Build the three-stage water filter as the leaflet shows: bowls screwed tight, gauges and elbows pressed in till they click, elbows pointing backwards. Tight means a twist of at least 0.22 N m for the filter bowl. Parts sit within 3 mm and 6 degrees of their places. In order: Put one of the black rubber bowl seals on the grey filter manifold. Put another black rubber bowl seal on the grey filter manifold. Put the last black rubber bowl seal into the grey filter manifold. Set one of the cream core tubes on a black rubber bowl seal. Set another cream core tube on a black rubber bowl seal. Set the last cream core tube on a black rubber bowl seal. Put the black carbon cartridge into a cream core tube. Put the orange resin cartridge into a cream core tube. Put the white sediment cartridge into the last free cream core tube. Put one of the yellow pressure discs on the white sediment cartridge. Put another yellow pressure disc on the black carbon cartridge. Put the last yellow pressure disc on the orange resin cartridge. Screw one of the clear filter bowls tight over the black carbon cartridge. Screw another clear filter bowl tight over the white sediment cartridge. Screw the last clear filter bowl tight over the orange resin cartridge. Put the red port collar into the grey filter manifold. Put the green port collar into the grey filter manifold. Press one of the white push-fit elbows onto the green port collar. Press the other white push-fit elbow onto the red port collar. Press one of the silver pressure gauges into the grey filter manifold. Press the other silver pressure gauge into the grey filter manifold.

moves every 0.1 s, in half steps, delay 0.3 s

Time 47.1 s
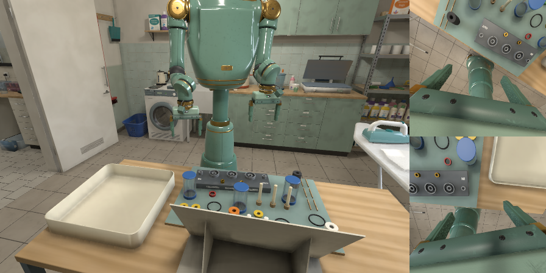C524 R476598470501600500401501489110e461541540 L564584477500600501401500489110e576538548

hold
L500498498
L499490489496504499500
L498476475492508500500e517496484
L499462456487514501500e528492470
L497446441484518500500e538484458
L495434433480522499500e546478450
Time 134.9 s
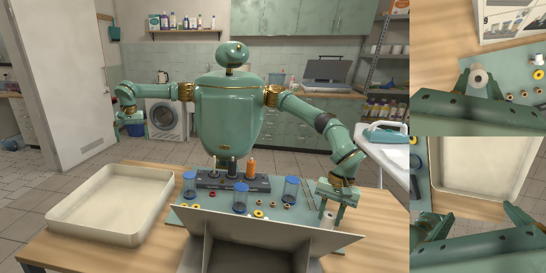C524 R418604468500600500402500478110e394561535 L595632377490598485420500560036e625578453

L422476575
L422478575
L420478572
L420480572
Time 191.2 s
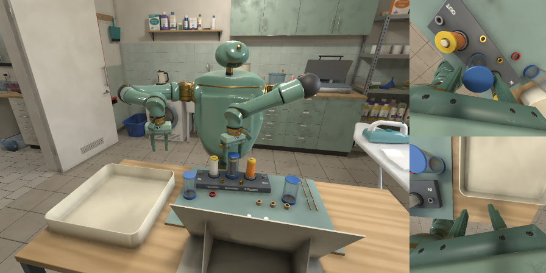C524 R448615466501600500401501486045e399561519 L530626461500600500414500449070e593539449

L500500502
hold
hold
hold
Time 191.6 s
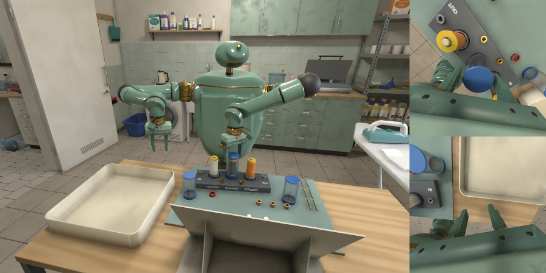C524 R448615466501600500401501486045e399561519 L530626461500600500415500448070e593538449

L500498500500500500497
hold
L500500500500500500497
hold
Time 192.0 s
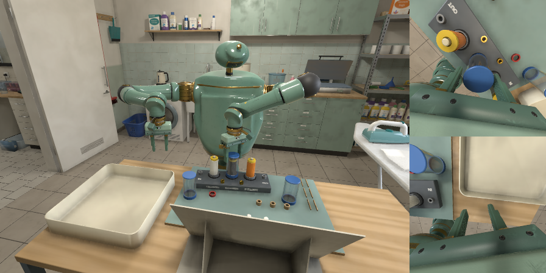C524 R448615466501600500401501486045e399561519 L530626461500600500415500448067e593539449

L502500502500500500497
hold
L502498502500500500497
hold
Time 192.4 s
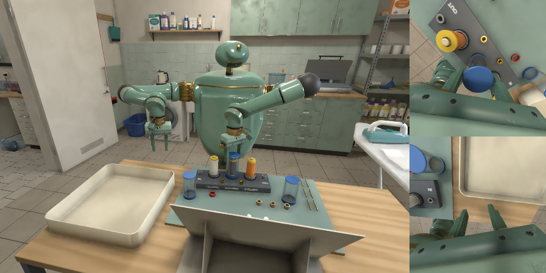C524 R448615466501600500401501486045e399561519 L530626461500600500415500448061e593539449

L502498502500500500497
L502498502500508500500
L502500502500550500497
L502502502500594500500
L500502502500612500497
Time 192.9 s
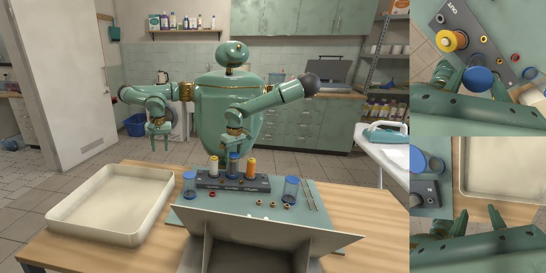C524 R448615466501600500401501486045e399561519 L530626460500600500415500448058e593539449

L500502502500616500500e515548489
L500502502500618500500
L500502502502618500500
L500502502500618498500
